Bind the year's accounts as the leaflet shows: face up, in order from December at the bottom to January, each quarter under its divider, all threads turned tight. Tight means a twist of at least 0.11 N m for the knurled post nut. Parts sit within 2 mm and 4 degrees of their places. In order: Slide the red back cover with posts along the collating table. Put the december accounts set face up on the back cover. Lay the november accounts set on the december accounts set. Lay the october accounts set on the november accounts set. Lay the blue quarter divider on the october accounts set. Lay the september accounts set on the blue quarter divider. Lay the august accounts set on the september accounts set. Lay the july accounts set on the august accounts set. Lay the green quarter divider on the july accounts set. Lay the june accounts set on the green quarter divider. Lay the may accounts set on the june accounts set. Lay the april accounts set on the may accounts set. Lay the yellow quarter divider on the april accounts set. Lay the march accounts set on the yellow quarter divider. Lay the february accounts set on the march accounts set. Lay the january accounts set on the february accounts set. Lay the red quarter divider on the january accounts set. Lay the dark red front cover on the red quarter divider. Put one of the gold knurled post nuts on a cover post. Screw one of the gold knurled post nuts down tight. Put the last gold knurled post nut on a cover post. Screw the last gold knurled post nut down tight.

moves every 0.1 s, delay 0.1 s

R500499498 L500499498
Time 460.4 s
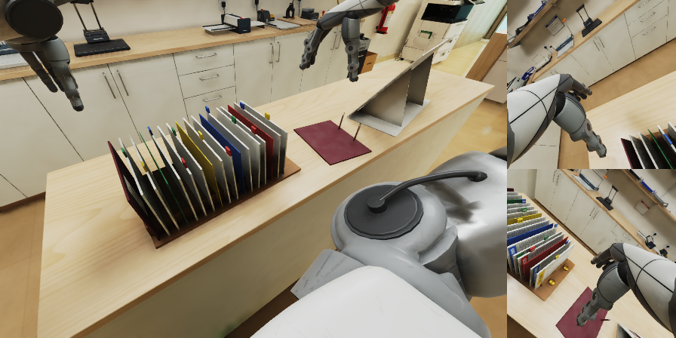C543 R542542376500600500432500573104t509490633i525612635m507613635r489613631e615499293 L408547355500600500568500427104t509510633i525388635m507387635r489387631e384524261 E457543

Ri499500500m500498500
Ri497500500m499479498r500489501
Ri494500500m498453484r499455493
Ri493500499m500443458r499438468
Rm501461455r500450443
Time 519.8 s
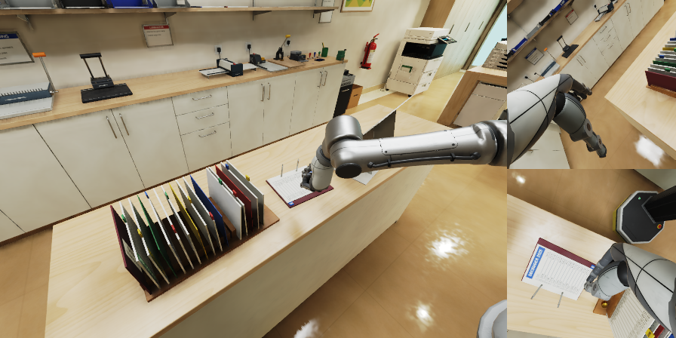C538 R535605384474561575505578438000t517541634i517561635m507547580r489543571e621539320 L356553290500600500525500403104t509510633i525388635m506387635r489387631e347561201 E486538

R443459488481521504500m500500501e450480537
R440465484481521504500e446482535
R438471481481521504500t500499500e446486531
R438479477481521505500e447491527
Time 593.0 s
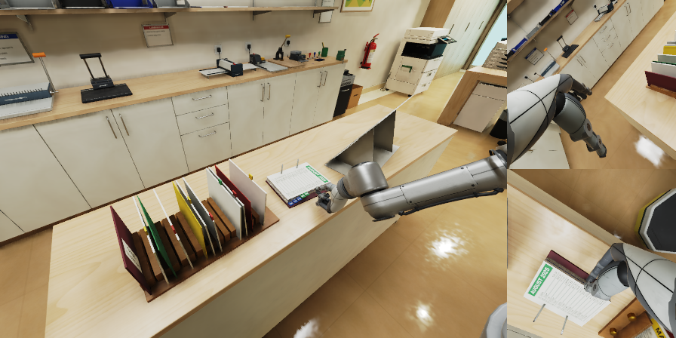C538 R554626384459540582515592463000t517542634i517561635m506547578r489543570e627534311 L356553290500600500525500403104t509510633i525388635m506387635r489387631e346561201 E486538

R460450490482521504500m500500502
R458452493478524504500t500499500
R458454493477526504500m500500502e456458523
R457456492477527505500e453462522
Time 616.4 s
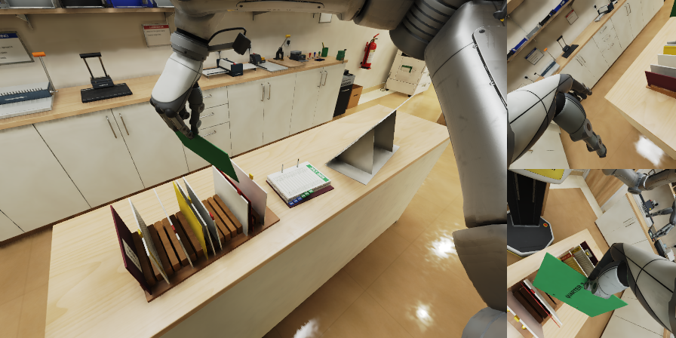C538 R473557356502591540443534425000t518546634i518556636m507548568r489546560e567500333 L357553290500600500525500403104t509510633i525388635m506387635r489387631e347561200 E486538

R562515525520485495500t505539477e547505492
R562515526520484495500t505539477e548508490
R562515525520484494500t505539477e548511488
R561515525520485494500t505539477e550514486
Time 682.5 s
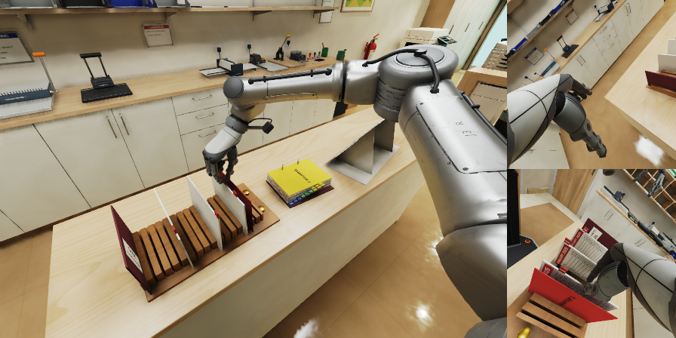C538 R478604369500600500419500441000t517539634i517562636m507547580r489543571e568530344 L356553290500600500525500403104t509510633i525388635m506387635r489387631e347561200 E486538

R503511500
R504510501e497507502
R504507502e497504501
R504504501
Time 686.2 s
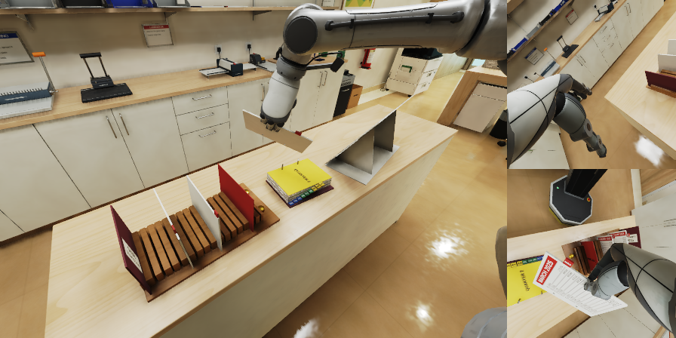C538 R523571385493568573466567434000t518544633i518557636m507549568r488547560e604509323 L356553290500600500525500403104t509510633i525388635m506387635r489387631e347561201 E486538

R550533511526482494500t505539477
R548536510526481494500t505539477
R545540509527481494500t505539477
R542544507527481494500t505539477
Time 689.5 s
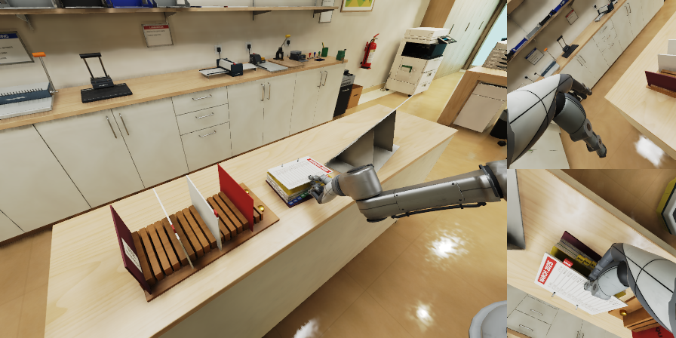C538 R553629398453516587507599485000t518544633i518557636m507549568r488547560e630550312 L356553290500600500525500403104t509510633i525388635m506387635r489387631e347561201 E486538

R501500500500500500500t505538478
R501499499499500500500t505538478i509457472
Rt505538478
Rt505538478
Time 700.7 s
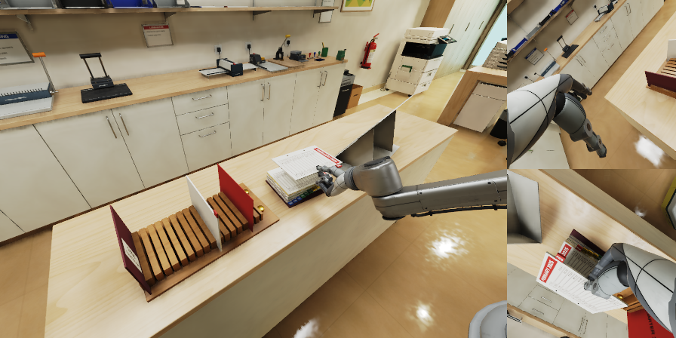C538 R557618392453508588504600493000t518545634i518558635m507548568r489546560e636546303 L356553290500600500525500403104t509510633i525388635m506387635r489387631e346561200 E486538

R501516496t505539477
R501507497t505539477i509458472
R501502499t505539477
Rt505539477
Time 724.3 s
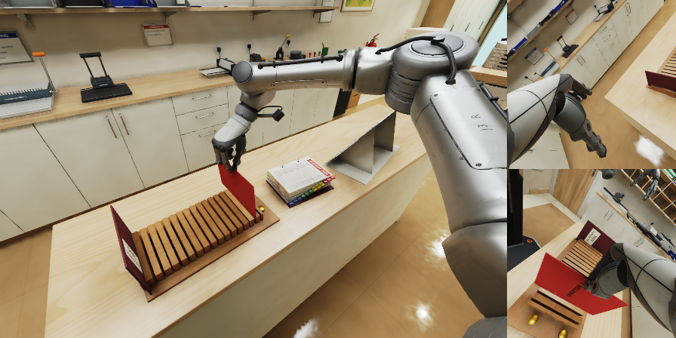C538 R484589373500600501419500441000t518545634i518556635m506548574r489544566e572520341 L356553290500600500525500403104t509510633i525388635m506387635r489387631e347561200 E486538

R502431499t505539477m501500497r500501497e497482494
R508434501505496498500t505539477m501500497r500501497e496477491
R516440503511491497500t505539477m500500497r500501497e499473488
R531464505516486496500t505539477m500501497e512481488
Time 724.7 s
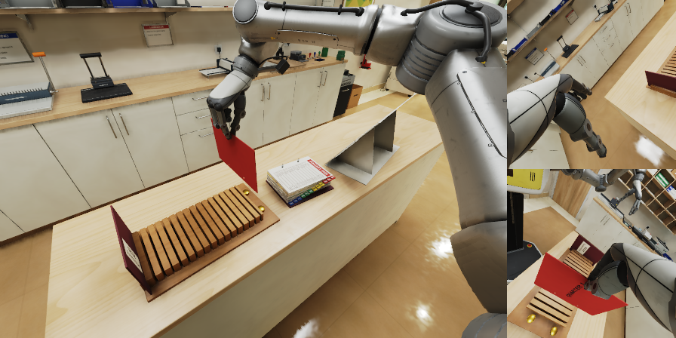C538 R486561374501600506422504438000t518545633i518556635m507548570r489545562e573510337 L356553290500600500525500403104t509510633i525388635m506387635r489387631e347561200 E486538

R545490509521483495500t505539477r500501499e526490488
R552512512523481494500t505539477e536499488
R552521512524480494500t505539477e539504488
R550526511524480494500t505539477e542508486
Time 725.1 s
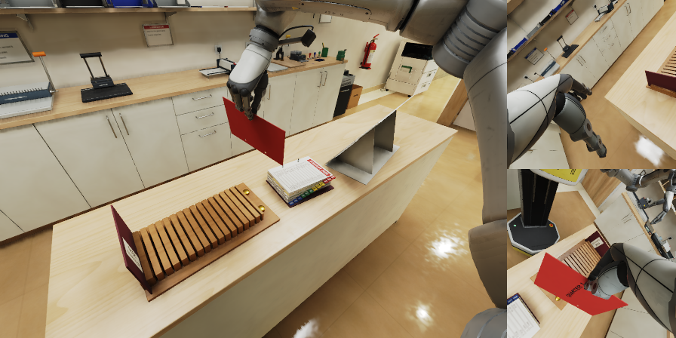C538 R504559380502594535440530426000t518545633i518556635m507549568r489546560e587508331 L357553290500600500525500403104t509510633i525388635m506387635r489387631e347561201 E486538

R549527510524480494500t505538477e544510483
R549527510524481494500t505538477
R550529510525481494500t505538477
R549532510525480494500t505538478
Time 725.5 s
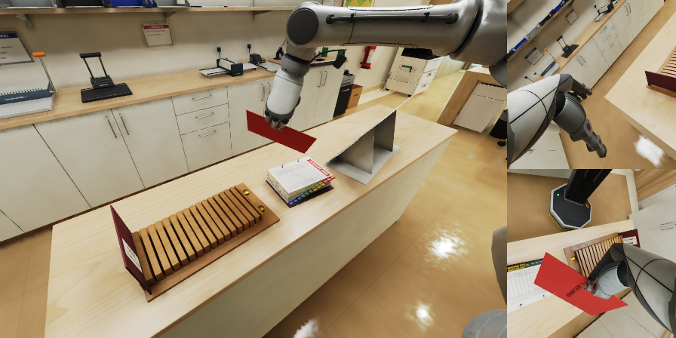C538 R526571387493573568468563430000t518545633i518556635m507549568r489546560e606513323 L356553290500600500525500403104t509510633i525388635m506387635r489387631e347561201 E486538

R547536509525480494500t505538478
R544539508524480495500t505538478
R541543506524480495500t505538478e537524472
R538547505525481495500t505538478
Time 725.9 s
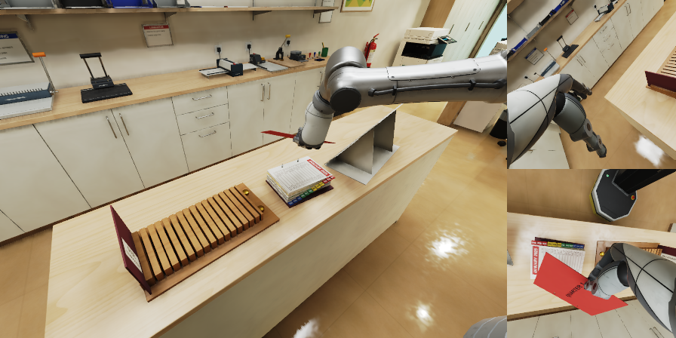C538 R541584391478550584489584447000t518545633i518556635m507549568r489546560e624523312 L356553290500600500525500403104t509510633i525388635m506387635r489387631e347561201 E486538

R534550503525481495500t505538478
R530556501522483495500t505538478
R525559498518485496500t504538478i509459473
R518556496512490498500t504538478
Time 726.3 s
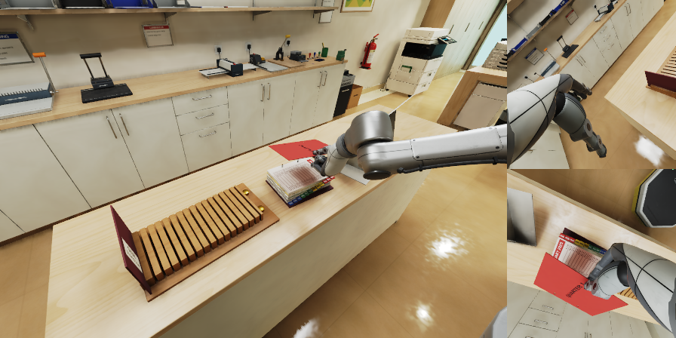C538 R553604393459525588506597475000t518545633i518556635m507549568r489546560e633536304 L356553290500600500525500403104t509510633i525388635m506387635r489387631e347561201 E486538

R512548495506495499500t504538478
R507534496502498500500t504538478
R504521497t504538478
R502510498t504538478
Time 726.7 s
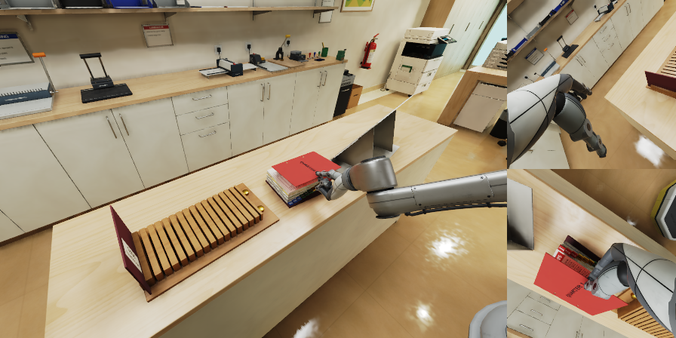C538 R557621392453519586509598484000t518545633i518556635m507549568r489546560e635546304 L356553290500600500525500403104t509510633i525388635m506387635r489387631e347561201 E486538

R501504499t504538478
Rt504538478i509459472
Rt504538478
Rt504538478
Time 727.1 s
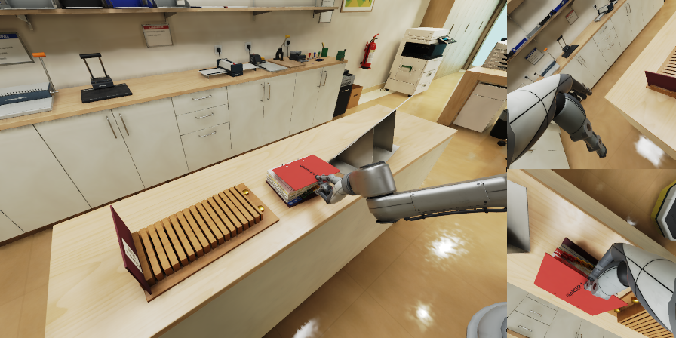C538 R557623392453519586509598484000t518545633i518556635m507549568r489546560e635546304 L356553290500600500525500403104t509510633i525388635m506387635r489387631e347561201 E486538

Rt504538478
Rt504538478
Rt504538478
Rt504538478
R500499499t504538478
Rt504538478
Rt504538478
Rt504538478
Rt504538478
R498500503501500501500t504538478
R495502508t504537478
R493504512501500501500t504537478
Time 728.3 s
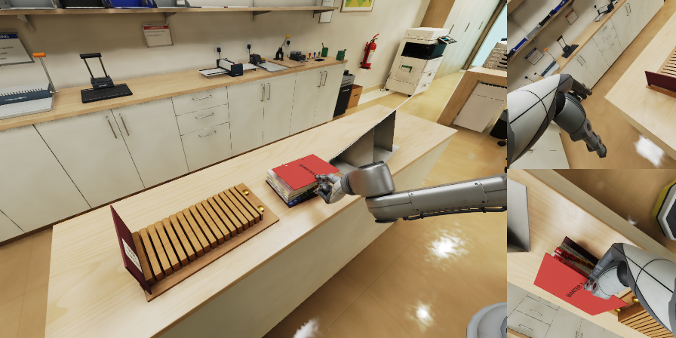C538 R556624393453518587508598484000t518545633i518556635m507549568r489546560e634548306 L356553290500600500525500403104t509510633i525388635m506387635r489387631e347561201 E486538

R492504514501501502500t504537478
R494503511t504537478
R497503505t504537479
R500504500t504537479
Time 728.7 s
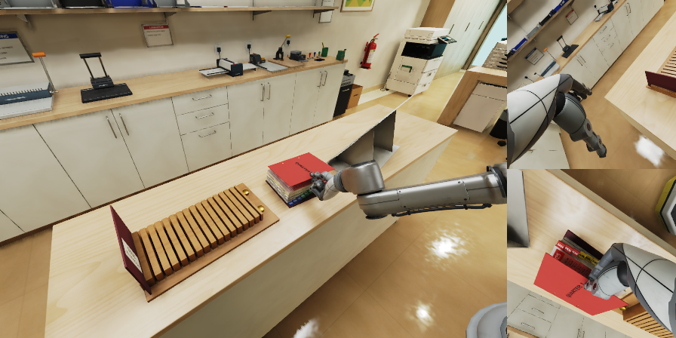C538 R553625398453516587506599485000t518545633i518556635m507549568r489546560e632551309 L356553290500600500525500403104t509510633i525388635m506387635r489387631e347561200 E486538

R501506499t504537479
R501507499499500499500t504537479
R501506499t504537479
R501504499499500499500t504537479
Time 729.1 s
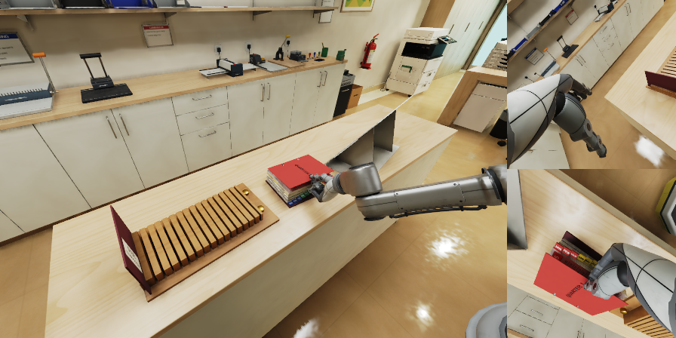C538 R554628398454518587507598484000t518545633i518556635m507549568r489546560e631552310 L356553290500600500525500403104t509510633i525388635m506387635r489387631e347561201 E486538

R500502498t504537479
R499502499t504538478
R500502500t504538478
Rt504538478
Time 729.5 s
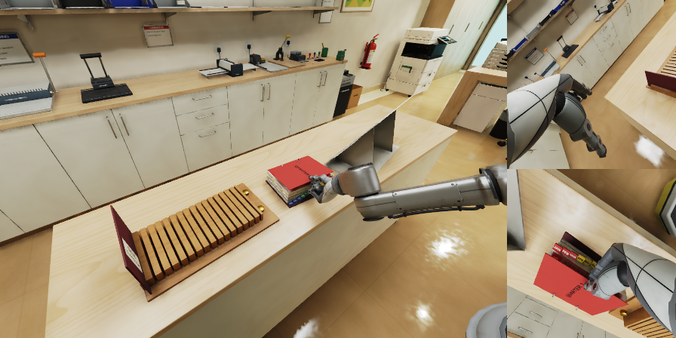C538 R553629398454518587508598484000t518545633i518556635m507549568r489546560e631552311 L356553290500600500525500403104t509510633i525388635m506387635r489387631e347561201 E486538

R501500500499500500500t504538478
R501499500t504538478
Rt504538478
R500500499t504538478
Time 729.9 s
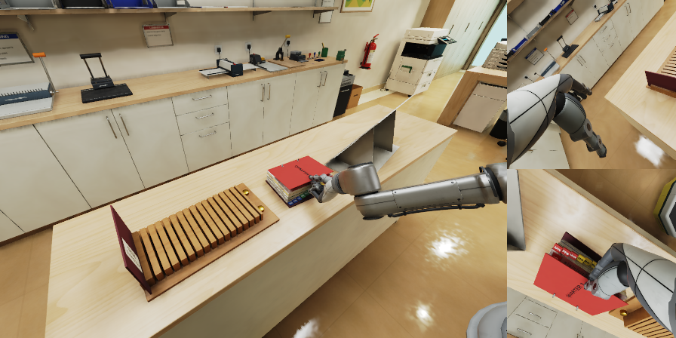C538 R554629398454519587508598483000t518545633i518556635m507549568r489546560e631551311 L356553290500600500525500403104t509510633i525388635m506387635r489387631e347561201 E486538

Rt504538478
Rt504538478
R500497500498500499500t501520491i504477489
R500491501495499496500t500501500i500499500
R501490499494499495500t500499500i500501500
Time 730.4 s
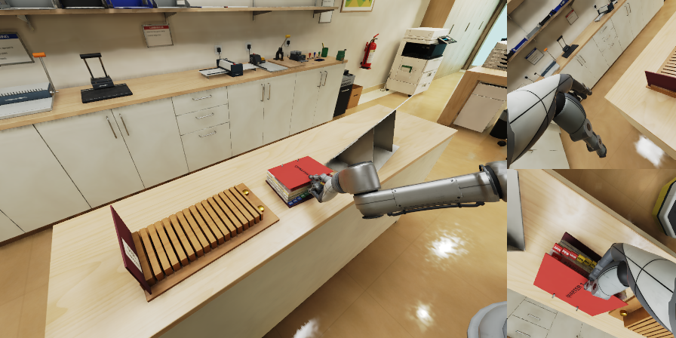C538 R553628398454523586510597479000t518544634i518557636m507549568r489546560e630548312 L356553290500600500525500403104t509510633i525388635m506387635r489387631e346561201 E486538

R502495496493500495500
R503501493492500496500t500500499i500500499
R504501491492500496500t500500499i500500499
R506501490494500497500t500499499i500502499
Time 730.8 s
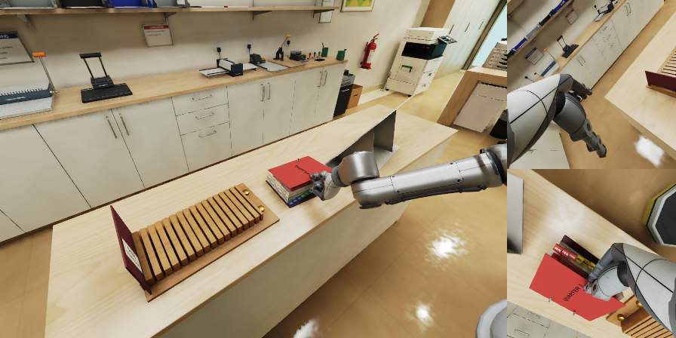C538 R555628396455534582516594470000t517542633i518559635m507549568r489546560e628542313 L356553290500600500525500403104t509510633i525388635m506387635r489387631e347561201 E486538

R506500489497500498500
R507497486t500499500
R509490480t500499501m500499503r500499503
R502479475499501500500i499501501m500498505r500499506
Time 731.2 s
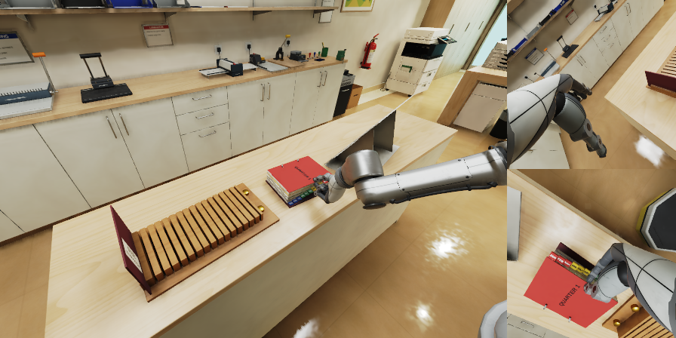C538 R557626390456537582518593467000t517541633i518560634m507548569r489546561e630539309 L356553290500600500525500403104t509510633i525388635m506387635r489387631e347561200 E486538

R486466472498502501500t500499501m500499508r500499506
R469456474496505501500m499500505r500499506
R457450477492508502500r500499505e483474513
R450451479488512503500t500499500m500500502
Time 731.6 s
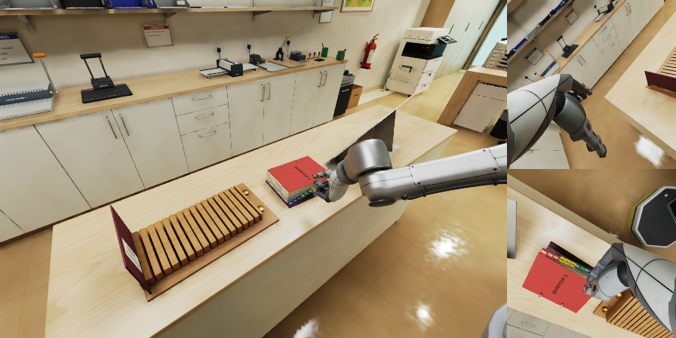C538 R547610380461542582514591461000t517540634i517561635m507547576r489544570e629531308 L356553290500600500525500403104t509510633i525388635m506387635r489387631e346561201 E486538

R445455479484515503500m500500502
R442462477482517504500i500501500m500500502
R440469476481518504500m500500502
R438476476481519504500m500500502e443475536
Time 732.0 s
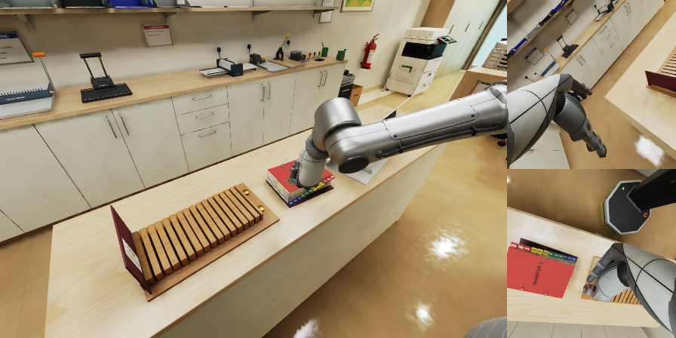C538 R525595370477559577497579439000t517539634i517562635m507547578r489544571e613520321 L356553290500600500525500403104t509510633i525388635m506387635r489387631e347560201 E486538

R436481476481519504500m500500502e440477533
R434486475481519505500e438484530
R435491474481518505500e440491526
R435494474481518505500e441497523
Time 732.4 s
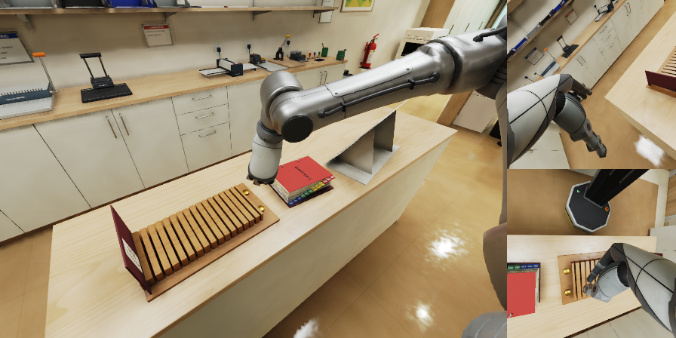C538 R500590360492577563475560424000t517539634i517562635m507547580r489544571e589513333 L356553290500600500525500403104t509510633i525388635m506387635r489387631e347561201 E486538

R436496475481519505500e442501520
R436497475480519505500e444505517
R436498475481519506500e446508514
R436498475481518506500e448511511
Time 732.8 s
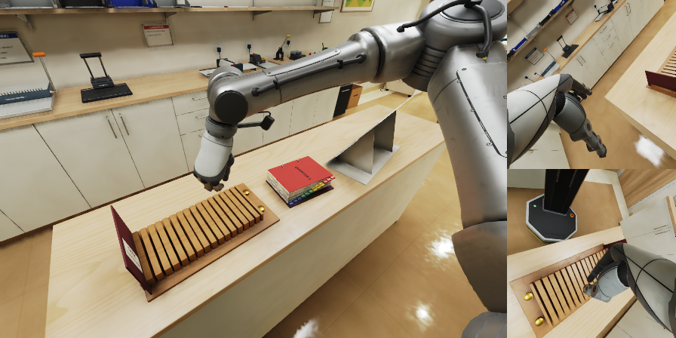C538 R474590349502591541451537421000t517539634i517562635m507547580r489544571e567513340 L356553290500600500525500403104t509510633i525388635m506387635r489387631e347561201 E486538

R436498476481518506500e449512508
R436498476482518506500
R437498475482518505500
R437500474483517505500e451517501
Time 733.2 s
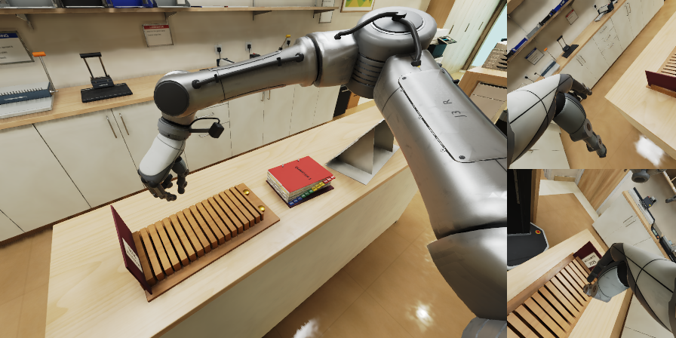C538 R448590338504599516430514430000t517539634i517562635m507547580r489544571e547518342 L357553290500600500525500403104t509510633i525388635m506387635r489387631e347560201 E486538

R435501474486514505500e448514496
R441507476491510504500
R451517479495506503500
R468522485498503502500
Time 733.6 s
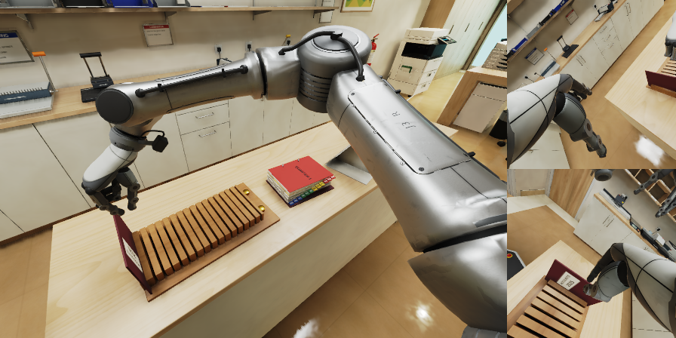C538 R424593328502600501420502440000t517539634i517562635m507547580r489544571e527524340 L357553290500600500525500403104t509510633i525388635m506387635r489387631e348560201 E486538

R485519492
R496513497
R500506499e496505500
R501502499e496501499
